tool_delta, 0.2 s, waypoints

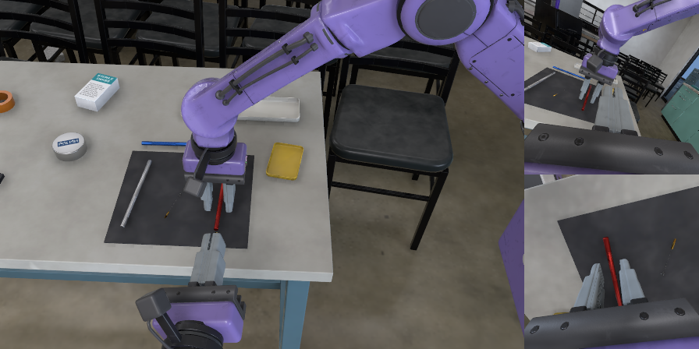R -67 666 558, 0 100 0, -100 0 7, 26. L -57 543 379, 10 0 100, 97 -24 -9, 2. Camera 693, 1 73 68, 100 -1 0

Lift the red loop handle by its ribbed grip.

R500500508 L500500500500500500498
